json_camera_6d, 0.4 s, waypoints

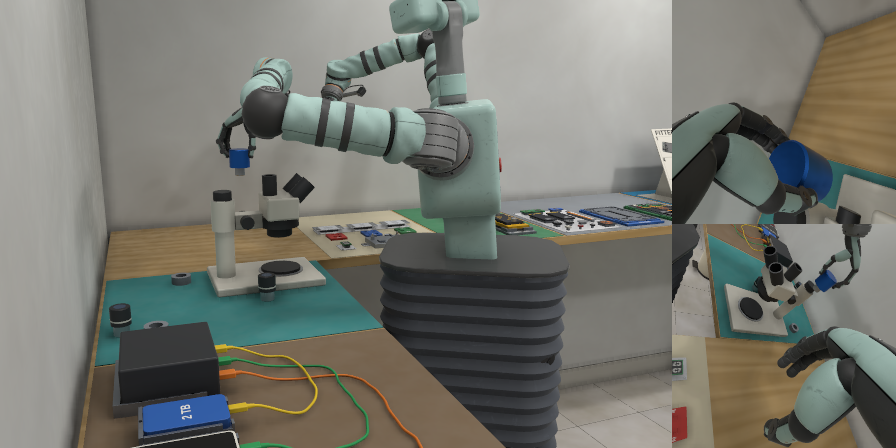R -26 -254 1803, 2 97 23, -50 20 -84, 49, tips 0 11 102, 18 73 106, 3 73 105. L -229 -167 1466, 0 97 23, 95 7 -29, 41, tips 12 -10 104, 18 -63 105, 3 -64 105. Base. Camera 464, -1 -97 -23
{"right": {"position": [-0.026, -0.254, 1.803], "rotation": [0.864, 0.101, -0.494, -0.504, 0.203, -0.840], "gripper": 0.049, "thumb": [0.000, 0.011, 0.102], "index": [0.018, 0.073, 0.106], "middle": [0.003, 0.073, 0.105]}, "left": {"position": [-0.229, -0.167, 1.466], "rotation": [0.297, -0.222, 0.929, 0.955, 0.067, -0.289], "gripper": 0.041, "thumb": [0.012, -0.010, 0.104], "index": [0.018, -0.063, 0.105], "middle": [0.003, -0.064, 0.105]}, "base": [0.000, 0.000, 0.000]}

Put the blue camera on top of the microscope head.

{"right": {"position": [-0.026, -0.254, 1.803], "rotation": [0.864, 0.102, -0.494, -0.504, 0.204, -0.839], "gripper": 0.048, "thumb": [0.001, 0.012, 0.102], "index": [0.018, 0.073, 0.106], "middle": [0.003, 0.073, 0.106]}, "left": {"position": [-0.163, -0.195, 1.421], "rotation": [0.298, -0.221, 0.929, 0.955, 0.056, -0.293], "gripper": 0.026, "thumb": [0.014, -0.032, 0.101], "index": [0.017, -0.049, 0.102], "middle": [0.004, -0.055, 0.103]}, "base": [0.000, 0.000, 0.000]}
